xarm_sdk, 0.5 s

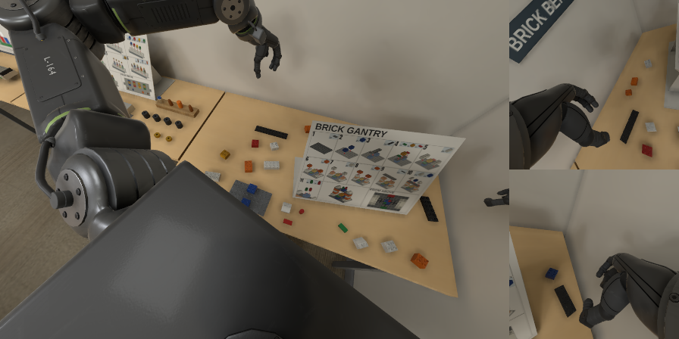R 621 -378 973, 5 18 -98, 86 -50 -5, 27, tips 13 12 91, 13 66 91, 6 37 62, -9 34 55, -18 33 50. L 511 309 1126, 0 0 -100, -98 18 0, 45, tips 12 -10 104, 20 -68 105, 5 -68 105, -8 -34 55, -18 -33 50. Base. Camera 105 40 1418, 38 29 -88, 61 -79 0
right.set_servo_cartesian([620.9, -378.2, 972.8, -177.2, -10.7, 59.3])
right.set_gripper_position(287)
right.move_thumb(12.9, 11.6, 90.8)
right.move_index(13.3, 66.2, 91.0)
right.move_middle(5.6, 36.6, 62.4)
right.move_ring(-8.8, 34.2, 55.2)
right.move_little(-17.7, 33.1, 49.8)
left.set_servo_cartesian([510.9, 309.3, 1125.7, 180.0, -0.1, -100.2])
left.set_gripper_position(470)
left.move_thumb(12.3, -10.5, 104.5)
left.move_index(19.9, -67.7, 104.8)
left.move_middle(5.3, -67.5, 104.9)
left.move_ring(-8.3, -34.2, 55.1)
left.move_little(-18.0, -33.0, 50.0)
base.move(0.0, 0.0, 0.0)

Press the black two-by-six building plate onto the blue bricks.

right.set_servo_cartesian([631.4, -385.1, 834.2, -175.9, -17.0, 34.9])
right.set_gripper_position(293)
right.move_thumb(12.9, 11.5, 89.9)
right.move_index(13.0, 67.9, 91.6)
right.move_middle(5.1, 36.6, 62.8)
right.move_ring(-8.8, 34.2, 55.1)
right.move_little(-17.4, 33.2, 49.9)
left.set_servo_cartesian([511.1, 309.4, 1125.5, 180.0, -0.2, -100.2])
left.set_gripper_position(473)
left.move_thumb(12.1, -10.5, 104.5)
left.move_index(19.9, -67.9, 104.8)
left.move_middle(5.2, -67.9, 104.9)
left.move_little(-17.3, -33.1, 49.6)
base.move(0.1, 0.0, 0.0)
